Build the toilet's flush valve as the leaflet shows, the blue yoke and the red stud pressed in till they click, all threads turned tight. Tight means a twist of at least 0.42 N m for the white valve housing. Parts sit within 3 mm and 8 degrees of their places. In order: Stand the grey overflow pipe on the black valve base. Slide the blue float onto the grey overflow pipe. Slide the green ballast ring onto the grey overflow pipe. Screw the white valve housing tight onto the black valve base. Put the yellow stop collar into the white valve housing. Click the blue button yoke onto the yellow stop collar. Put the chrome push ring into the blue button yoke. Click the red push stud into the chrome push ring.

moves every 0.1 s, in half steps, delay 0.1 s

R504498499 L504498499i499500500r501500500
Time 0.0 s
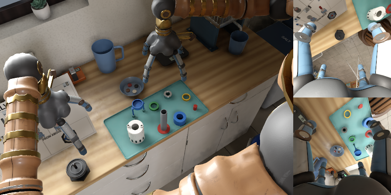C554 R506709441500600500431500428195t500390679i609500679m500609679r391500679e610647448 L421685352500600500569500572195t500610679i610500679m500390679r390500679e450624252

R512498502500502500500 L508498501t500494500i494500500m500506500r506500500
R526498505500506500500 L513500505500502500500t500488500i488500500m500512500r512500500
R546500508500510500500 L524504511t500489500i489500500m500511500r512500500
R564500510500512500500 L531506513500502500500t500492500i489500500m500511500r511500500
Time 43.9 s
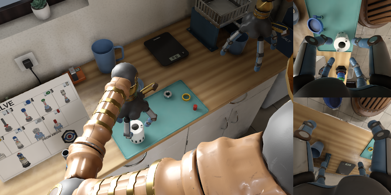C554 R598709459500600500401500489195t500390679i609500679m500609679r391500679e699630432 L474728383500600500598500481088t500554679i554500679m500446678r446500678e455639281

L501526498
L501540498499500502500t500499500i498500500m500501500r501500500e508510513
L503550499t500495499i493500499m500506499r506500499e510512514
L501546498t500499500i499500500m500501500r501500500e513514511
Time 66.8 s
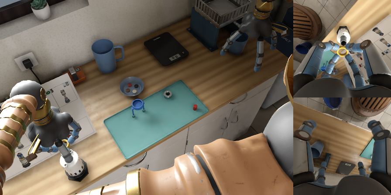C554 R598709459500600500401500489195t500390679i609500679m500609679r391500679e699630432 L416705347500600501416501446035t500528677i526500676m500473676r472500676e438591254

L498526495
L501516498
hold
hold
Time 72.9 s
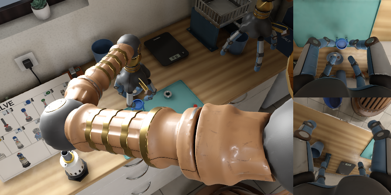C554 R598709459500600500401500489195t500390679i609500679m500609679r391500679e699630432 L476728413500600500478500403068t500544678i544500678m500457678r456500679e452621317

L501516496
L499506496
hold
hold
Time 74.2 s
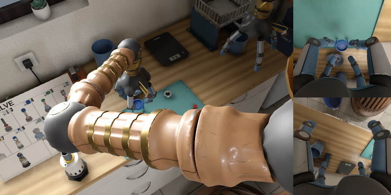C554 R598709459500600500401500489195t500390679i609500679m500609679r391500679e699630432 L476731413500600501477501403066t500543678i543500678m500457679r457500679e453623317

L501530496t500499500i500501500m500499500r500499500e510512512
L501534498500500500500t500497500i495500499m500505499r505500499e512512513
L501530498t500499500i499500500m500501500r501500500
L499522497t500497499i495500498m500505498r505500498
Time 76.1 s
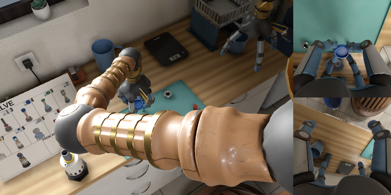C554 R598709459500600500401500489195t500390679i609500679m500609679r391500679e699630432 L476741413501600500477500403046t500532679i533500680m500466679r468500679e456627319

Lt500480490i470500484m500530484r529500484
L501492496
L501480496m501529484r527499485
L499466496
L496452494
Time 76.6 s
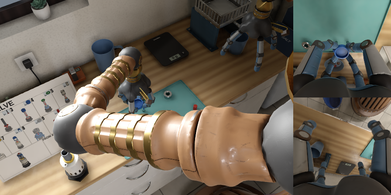C554 R598709459500600500401500489195t500390679i609500679m500609679r391500679e699630432 L476738412501600500477500403042t500530678i532500678m499468679r470501678e455626318

L488444485500498500500e478470490
L476444472500494500500e473468475
L463448457498486499500e473474458
L449452441498480499500e471478440
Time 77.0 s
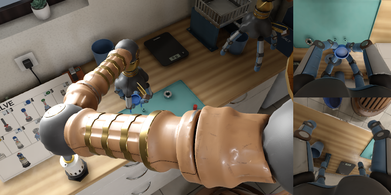C554 R598709459500600500401500489195t500390679i609500679m500609679r391500679e699630432 L472726408500600501481501402042t500530678i532501678m500468678r470500678e449619310

L442454432500478500500e470478430
L439456429500476500500e473478427
L436454430498476499500e477476428
L438454431498476499500e481476429
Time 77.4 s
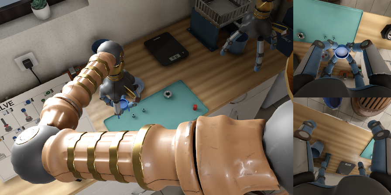C554 R598709459500600500401500489195t500390679i609500679m500609679r391500679e699630432 L461717396500600501496501400042t500530678i532501678m500468678r470500678e444615297

L438454431498476499500e483474428
L438456431498478499500e487474429
L439456429500478500500i471498484m502529484r526499486e491474431
L439454429500476500500e493474431
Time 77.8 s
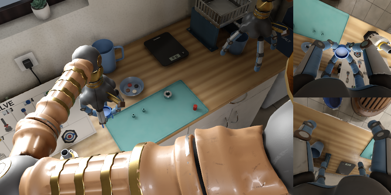C554 R598709459500600500401500489195t500390679i609500679m500609679r391500679e699630432 L447707381500600500514500401042t500530678i532501678m500468678r470500678e440610279

L439454429498476499500e495474437
L438454431498476499500e498474440
L438454431498476499500e502474441
L438454431500476500500e503474444
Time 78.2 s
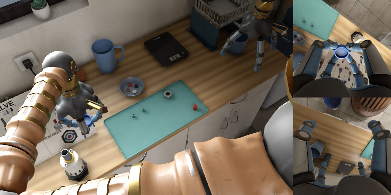C554 R598709459500600500401500489195t500390679i609500679m500609679r391500679e699630432 L431696363500600500535500406042t500530678i532500678m500468678r470500678e439602259

L444458437500476500500e504474448
L452464444499478502500
L461476454497480501500
L471492464498482499500
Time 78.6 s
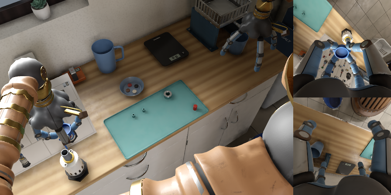C554 R598709459500600500401500489195t500390679i609500679m500609679r391500679e699630432 L419687350499600500551501414042t500530678i532500678m500468678r470500678e441598248

L480508478500488500500
L490524488
L498528495
L501520496
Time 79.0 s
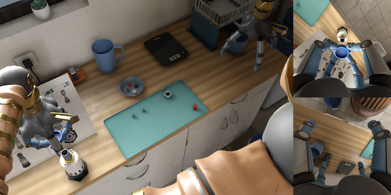C554 R598709459500600500401500489195t500390679i609500679m500609679r391500679e699630432 L415691346500600500557500418042t500530678i532500678m500468678r470500678e442601247

L503510497
hold
hold
hold
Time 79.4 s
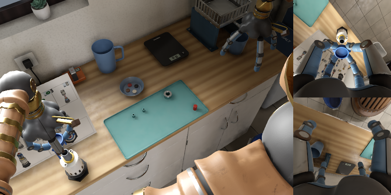C554 R598709459500600500401500489195t500390679i609500679m500609679r391500679e699630432 L415693346500600500557500418042t500530678i532500678m500468678r470500678e442601247

hold
hold
L502500501
Li471497484m503529484r526498486
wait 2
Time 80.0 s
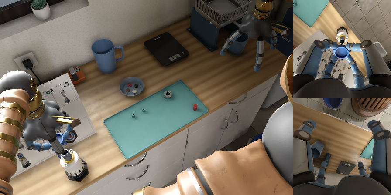C554 R598709459500600500401500489195t500390679i609500679m500609679r391500679e699630432 L415693346500600500557500418042t500530678i532500678m500468679r470500678e442602247

L503508497
L501520496e499506508
L501534496e500512511
L501540498
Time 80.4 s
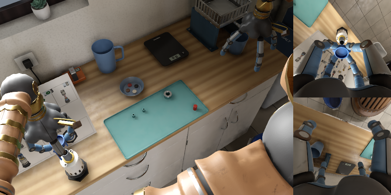C554 R598709459500600500401500489195t500390679i609500679m500609679r391500679e699630432 L415698346500600500557500418042t500530678i532500678m500468679r470500678e443603248

L503540499
L501532498500498500500
L503520499
L503510499
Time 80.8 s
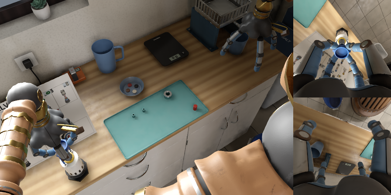C554 R598709459500600500401500489195t500390679i609500679m500609679r391500679e699630432 L415705346500600500557500418042t500530678i532500678m500468679r470500678e444608249

L503504497
hold
hold
hold
L501502498
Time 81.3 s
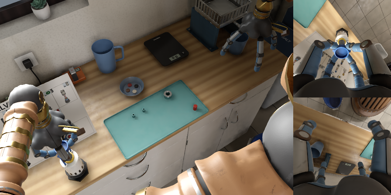C554 R598709459500600500401500489195t500390679i609500679m500609679r391500679e699630432 L415706346500600500557500418042t500530678i532500678m500468679r470500678e444608249

L500506500
L500508500i470497484r525499487
L501508498500502500500
L503510499
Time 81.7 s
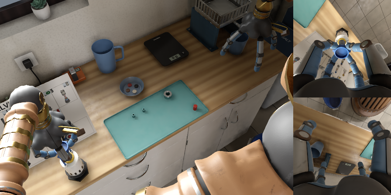C554 R598709459500600500401500489195t500390679i609500679m500609679r391500679e699630432 L415708346500600500557500418042t500530678i532500678m500468679r470500678e444609249

L503510499
L501510498
L501508498
L503512499
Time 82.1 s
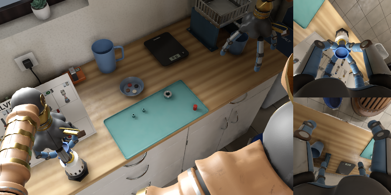C554 R598709459500600500401500489195t500390679i609500679m500609679r391500679e699630432 L415709346500600500557500418042t500530678i532500678m500468678r470500678e444610250

L501516498
L501500498
Li472500485m500529485r527500485
hold
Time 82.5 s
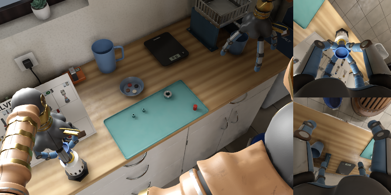C554 R598709459500600500401500489195t500390679i609500679m500609679r391500679e698630432 L415710346500600500557500418042t500530678i532500678m500468678r470500678e445610250

hold
hold
hold
L501498498
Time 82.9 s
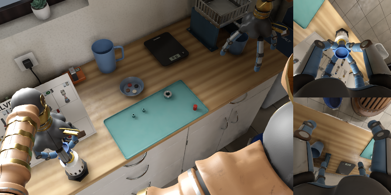C554 R598709459500600500401500489195t500390679i609500679m500609679r391500679e699630432 L415710346500600500557500418042t500530678i532501678m500468678r470500678e445610250

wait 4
L503500499t500489495i484499493m501517493r516500493
Lt500499500i498500500m500502500r502500500
Lt500501500i501500500m500499500r499500500
L503500499t500501500i501500500m500499500r499500500
Lt500501499i501500499m500498499r499500499
Lt500502499i502500499m500498499r498500499
Lt500507500i507500500m500493500r493500500
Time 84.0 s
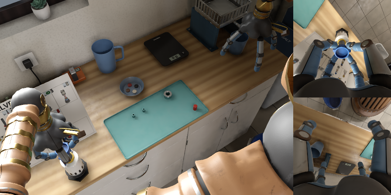C554 R598709459500600500401500489195t500390679i609500679m500609679r391500679e699630432 L415710346500600500557500418048t500533678i534501678m500466679r467500678e445610250

L503496499t500507500m500494500r492500500
L501484498i504499501r494500501
L503470499m500499500r498500500
L507462505
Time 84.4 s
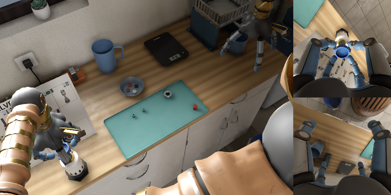C554 R598709459500600500401500489195t500390679i609500679m500609679r391500679e699630432 L415708346500600500557500418060t500540678i540501679m500460678r460500678e444610249

L515460512t500500501
L528474523
L540492536e492500529
L554508549e493510544
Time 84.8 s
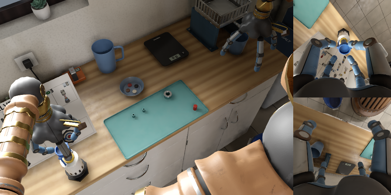C554 R598709459500600500401500489195t500390679i609500679m500609679r391500679e699630432 L420701350500600500557500418061t500540679i540500679m500460678r460500678e443607252

L566518558e495520554
L572524564e498526559
L574522567e500530564
L574522567e501528566
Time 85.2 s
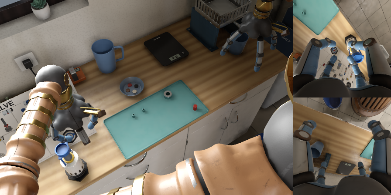C554 R598709459500600500401500489195t500390679i609500679m500609679r391500679e699630432 L434705364500600499557500418061t500540679i540500679m500460678r460500678e442613264

L576522566e505528570
L574522565e508528573
L574522567e510526574
L574524567e513526577
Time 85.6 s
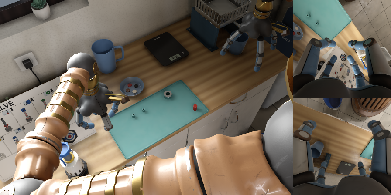C554 R598709459500600500401500489195t500390679i609500679m500609679r391500679e699630432 L448710377500600499557499418061t500540679i540500679m500460678r460500678e443617276

L574524567e517528576
L574522565e521526578
L574522565e525524577
L574522565e529524579
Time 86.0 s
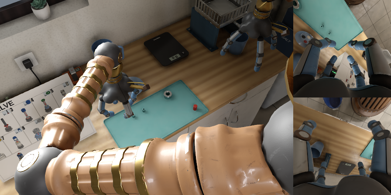C554 R598709459500600500401500489195t500390679i609500679m500609679r391500679e699630432 L467716395500600499557499418061t500540679i540500679m500460678r460500678e448624297

L574522565e531522579
L574522565e535520581
L572522566e539518580
L572524564e544516580
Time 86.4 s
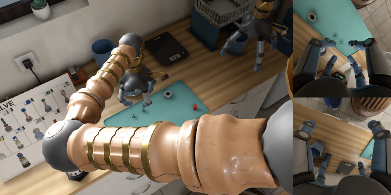C554 R598709459500600500401500489195t500390679i609500679m500609679r391500679e699630432 L481721409500600499557499418061t500540679i540500679m500460678r460500678e453627311

L572522564e548514579
L572522564e552512579
L572524564e556512575
L566532558e558514570
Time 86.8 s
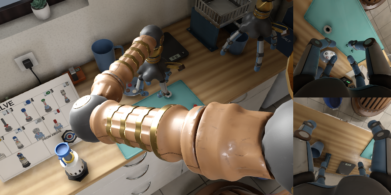C554 R598709459500600500401500489195t500390679i609500679m500609679r391500679e699630432 L497727424500600499557499418061t500540679i540500679m500460678r460500678e464630329

L555542548e557516559
L537554533e553518542
L523562519e547522528
L510554508e534520517
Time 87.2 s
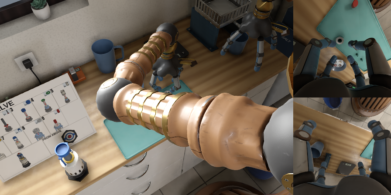C554 R598709459500600500401500489195t500390679i609500679m500609679r391500679e698630432 L510738436500600498557499418061t500540679i540500679m500460678r460500678e479635344

L503542499e523516508
L499526497
L497514497
hold
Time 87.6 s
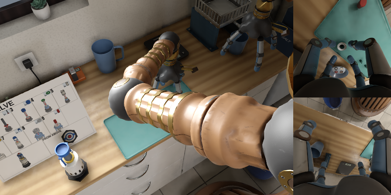C554 R598709459500600500401500489195t500390679i609500679m500609679r391500679e699630432 L511747437500600499557499418061t500540679i540500679m500460678r460500678e482638345

L499500496
hold
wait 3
L499498496
L498498495
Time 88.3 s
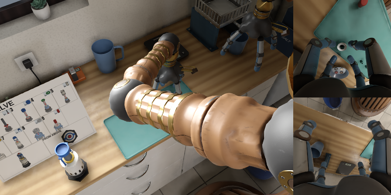C554 R598709459500600500401500489195t500390679i609500679m500609679r391500679e699630432 L511747437500600500557500418061t500540679i540500679m500460678r460500678e482638344

hold
hold
hold
L501510498t500495500i495500500m500504501r504500501
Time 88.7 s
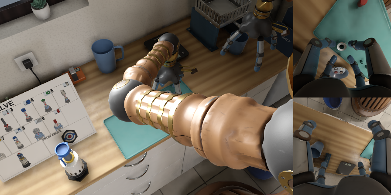C554 R598709459500600500401500489195t500390679i609500679m500609679r391500679e699630432 L511747437500600500557500418061t500540679i540500679m500460678r460500678e482638344

L501524498
L501532496m500504500r504500500
L501530498t500495498i493500497m500507497r507500497
L501520498t500500499i499500500m500501500r501500500
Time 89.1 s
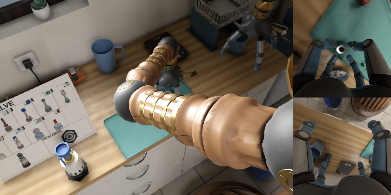C554 R598709459500600500401500489195t500390679i609500679m500609679r391500679e699630432 L511753437500600499557499418052t500535679i535500679m500464679r464500679e485640345

L499512496t500501500
hold
L501500496
L501498498i501500500
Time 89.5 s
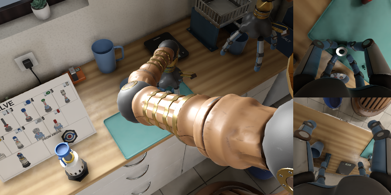C554 R598709459500600500401500489195t500390679i609500679m500609679r391500679e699630432 L511756437500600500557500418051t500535679i535500679m500465679r465500679e486641345

hold
Lt500498500i497500500m500504500r503500500
Lt500495500i495500500m500506500r506500500
Li495500500
Lt500495501i495500500m500506500r506500500
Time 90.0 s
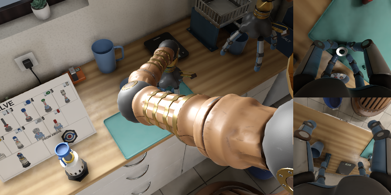C554 R598709459500600500401500489195t500390679i609500679m500609679r391500679e699630432 L511756437500600500557500418042t500531679i531500679m500469679r469500679e487641345

Lt500496500i495500500m500506500r506500500
Lt500495500i494500500m500506500r506500500
Lt500494499i499500499m500502499r503500499
Lt500495498i493500496m500508496r507500496
